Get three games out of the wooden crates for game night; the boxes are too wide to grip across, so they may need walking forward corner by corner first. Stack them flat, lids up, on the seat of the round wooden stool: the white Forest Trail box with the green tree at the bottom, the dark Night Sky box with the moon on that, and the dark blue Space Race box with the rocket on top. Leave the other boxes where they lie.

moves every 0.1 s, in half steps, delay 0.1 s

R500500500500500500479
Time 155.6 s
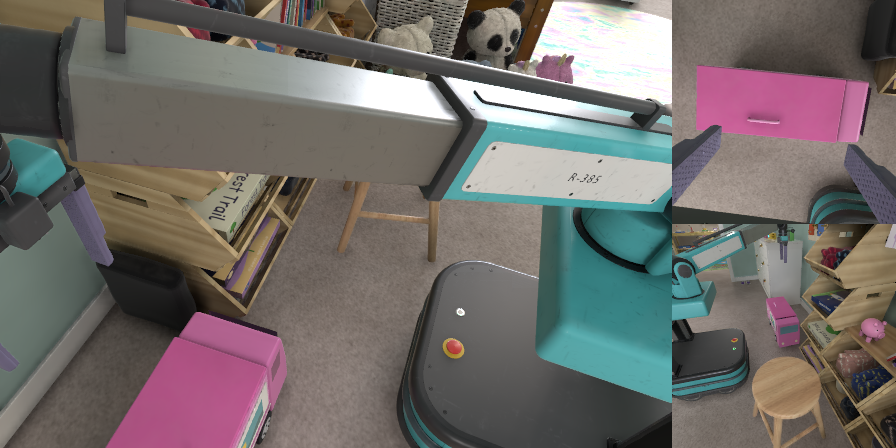C547 R431609315500600500534500594128e454545321

R507506514498502502500
R518514537494508504500
R530522562490512505500
R537528580488516507500
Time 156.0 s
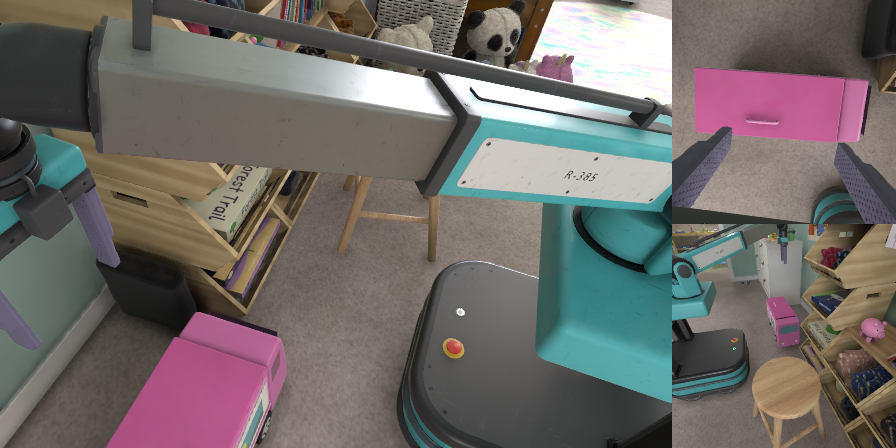C547 R433610318499600498536502593107e457546325

R543532589485518509500
R543532591485518509500
R543532591487518509500
R543532591487518509500
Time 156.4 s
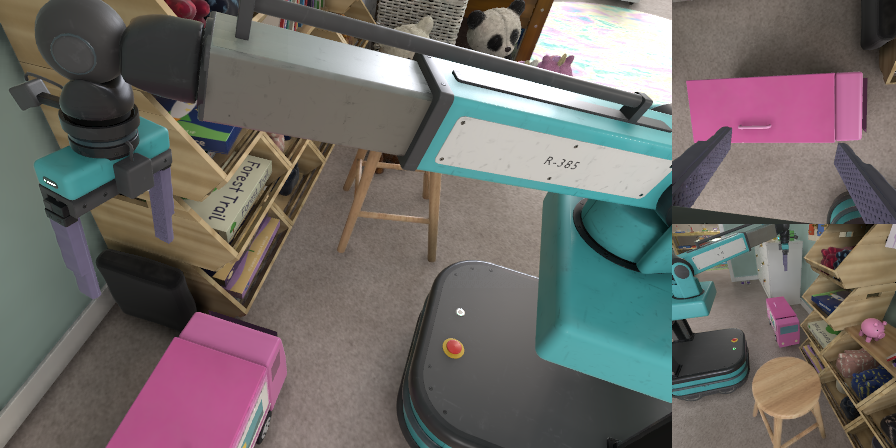C547 R442617339490599487548516586107e471553347

R543534591485518509500
R542532593486518507500
R542532593488518507500
R541532591487518509500
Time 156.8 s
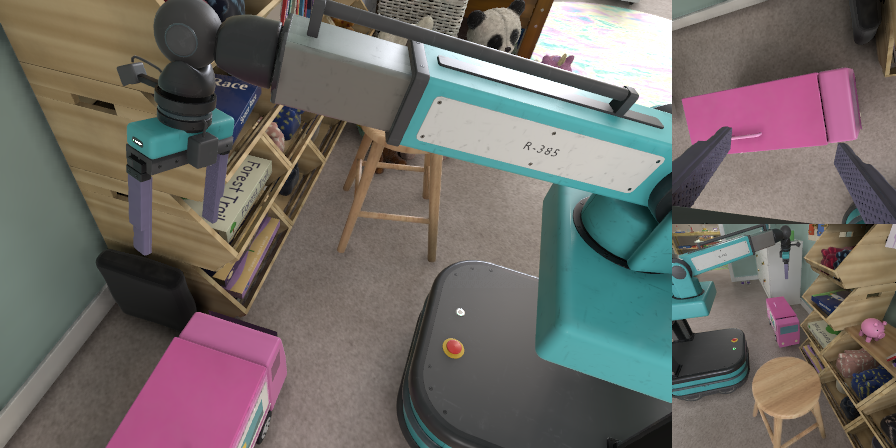C547 R451624358482596479558528576107e487561369

R541532591485518509500
R540530593485518509500
R542532593487518509500
R542532593487518509500
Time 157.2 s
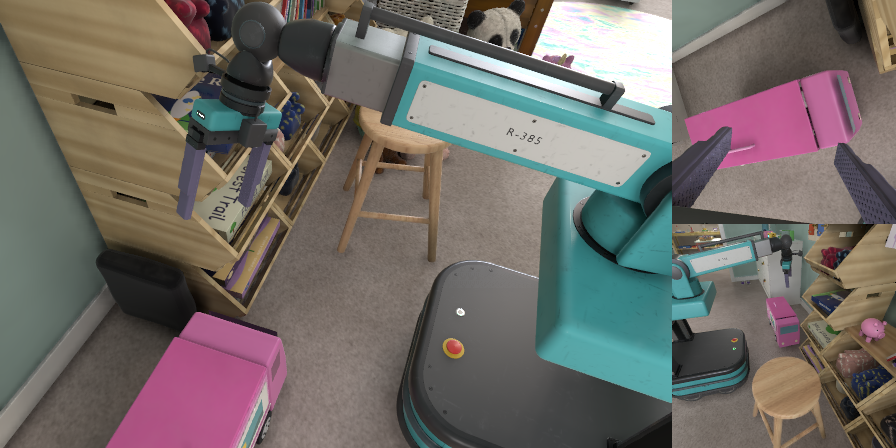C547 R460631378471591471565541564107e502570390

R540532593486518507500
R540532593486518507500
R541530591485520509500
R543530591487520509500
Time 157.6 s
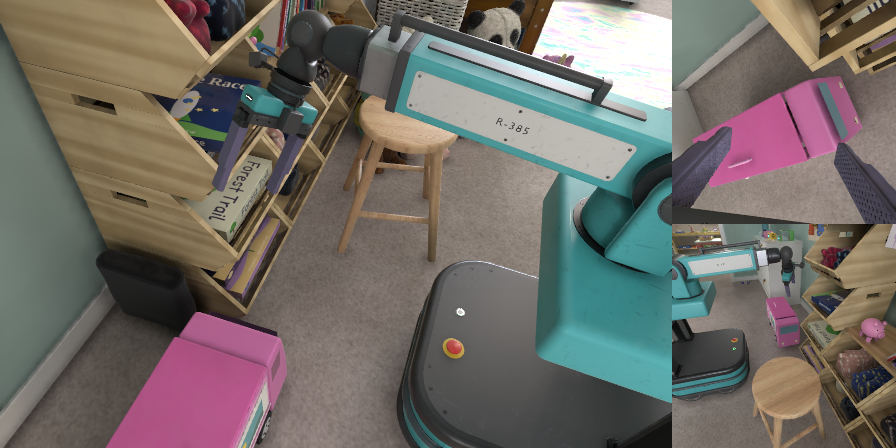C547 R469638398461586466570551550107e517579409

R542532593487520509500
R542532593485520509500
R542530593485522509500
R542530593485522509500
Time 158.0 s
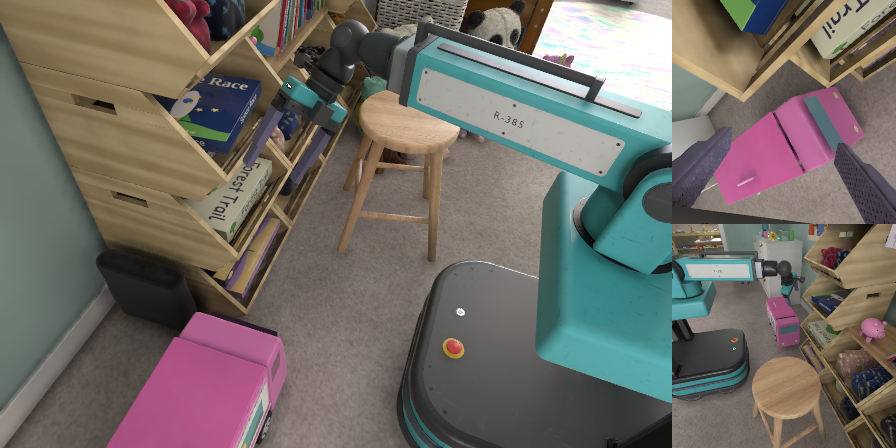C547 R478645417450578463572562533107e532588426

R544532593485522511500
R547532591485524511500
R549532589487528511500
R551530589485530511500
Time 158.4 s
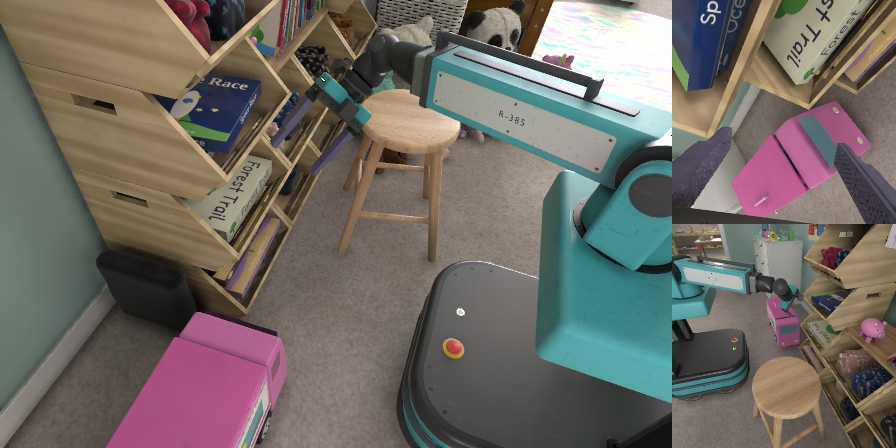C547 R488651437437569464570570513107e547599442

R553530587485530513500
R553530583485530513500
R546526569489528511500
R537520554492524508500
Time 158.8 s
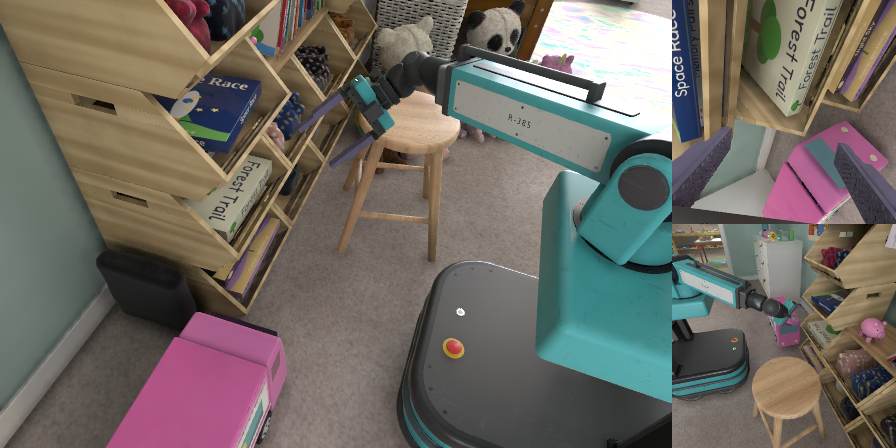C547 R499658455423558473563577490107e564610453

R522512533494514506500
R509506517498506502500
hold
hold
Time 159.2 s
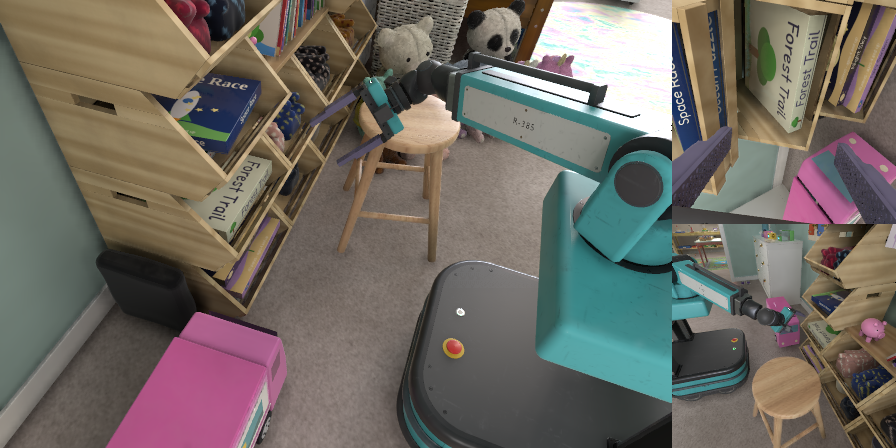C547 R503660461419554478558579481107e571615456

R496502498500500498497
R480516501500502498500
R460532504502504496500
R440548506502504492500
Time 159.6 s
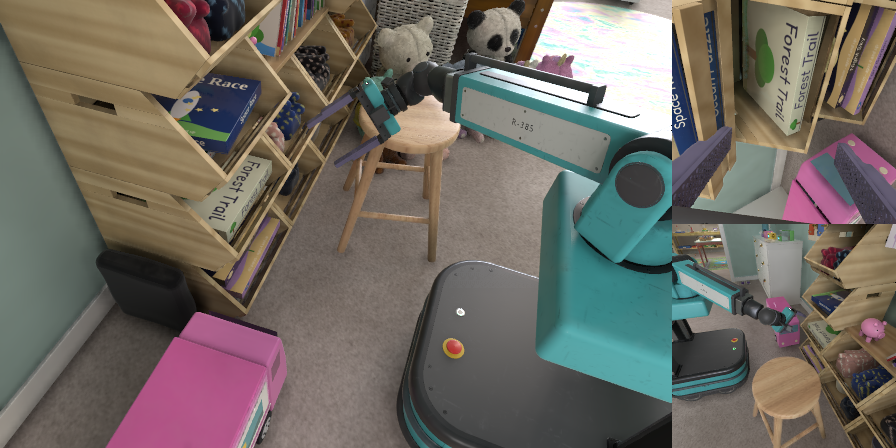C547 R501662461420556479559578481106e570616455

R425556507503506490500
R419562507505506490500
R421562507505506490500
R421562507505506490500
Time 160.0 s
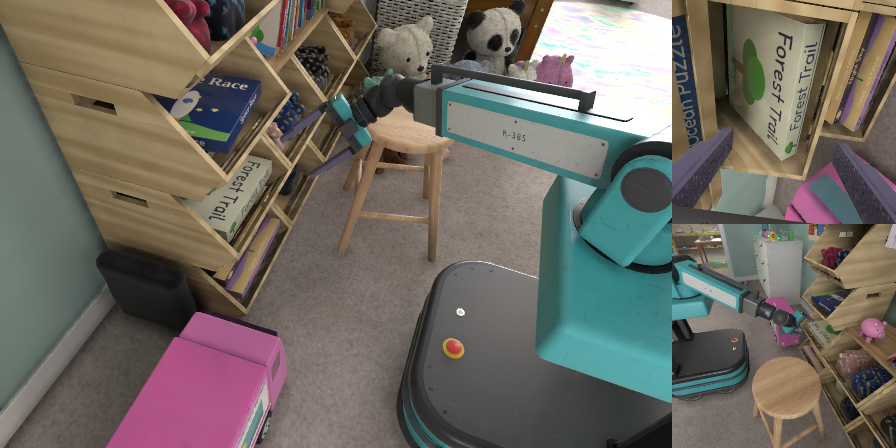C547 R487673463422561482563575481104e555623456

R420560505505506490500
R420560505504506492500
R424556505502506494500
R438548502502504494500
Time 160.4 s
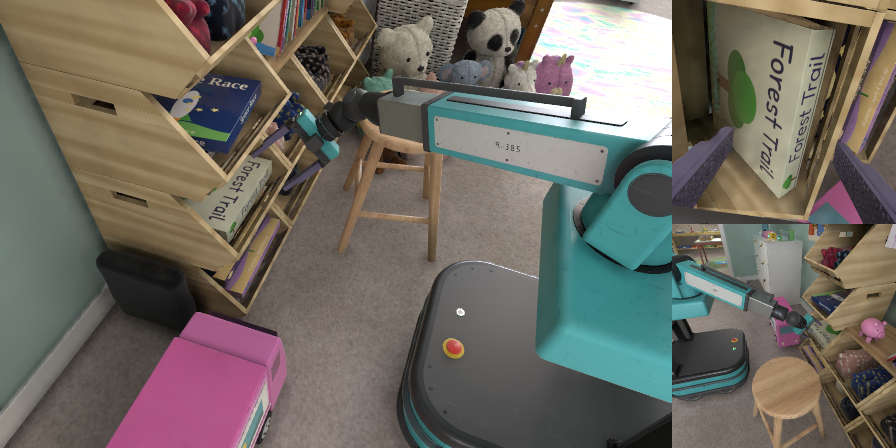C547 R468688464427567488568571480104e537631455

R452534499
R474516500
hold
hold
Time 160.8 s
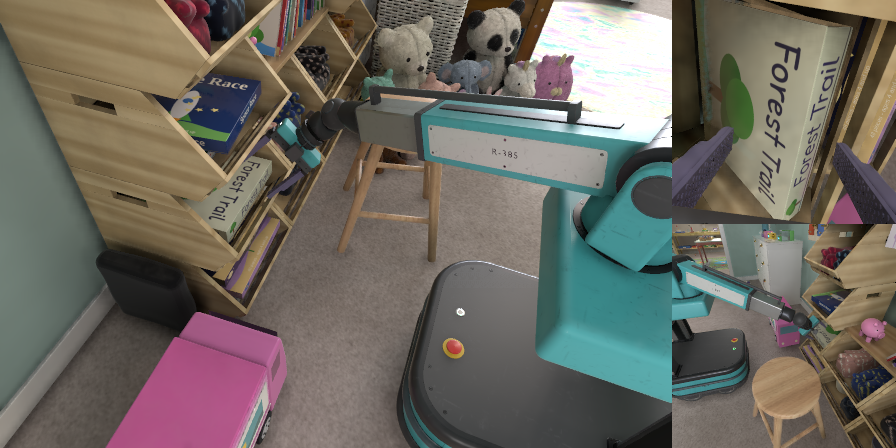C547 R459694464428568489569569480104e526637455

R500500500
R500500500
R492510504
R477526511
R467536512
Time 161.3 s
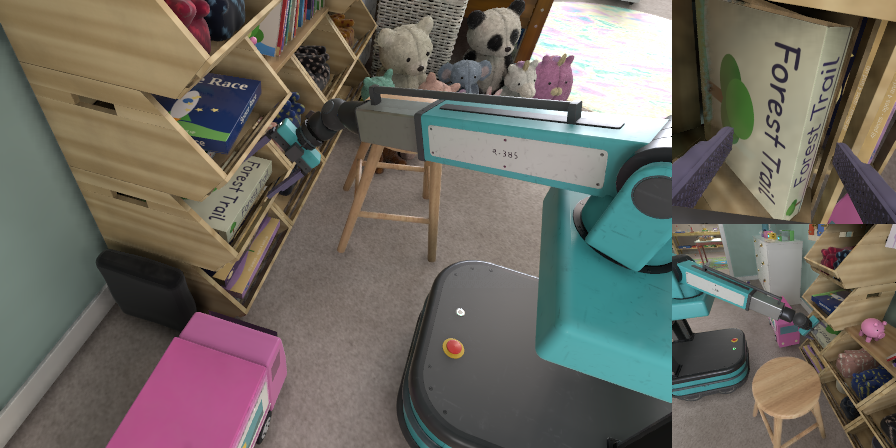C547 R459694464428568489569570480104e526638456

R463534510
R466530506
R472528506
R476526507
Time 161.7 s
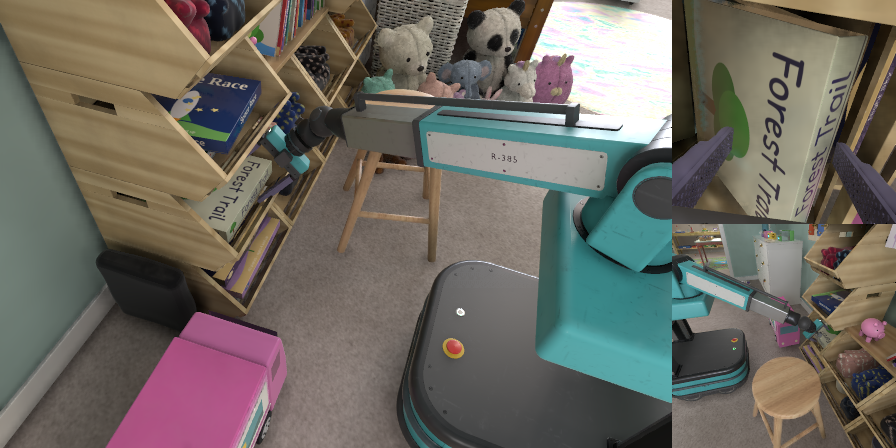C547 R451701466428568489569570480104e519644458

R478524507
R484512505502500504500
R492494504503500512500
R498478500505500520500
